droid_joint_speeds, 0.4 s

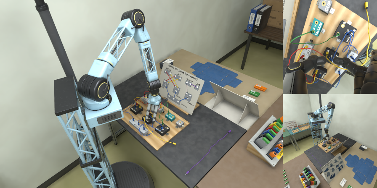R joints -42 61 -21 130 118 24 45, 467 168 183, 2 7 -100, -69 -72 -6, 17, tips 0 -21 158, 30 124 158, 0 19 160, -30 123 159. Torso joints 849. Camera 100 -960 1393, 17 74 -66, 94 -32 -11

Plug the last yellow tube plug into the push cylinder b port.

[0.32, -0.05, 0.18, -0.04, -1.07, -0.36, 1.00, 0.89, 0.000, 0.000, 0.000, 0.000, 0.000, 0.000, 0.000, 0.000, 0.000, 0.000, -0.006, 0.010, 0.000]
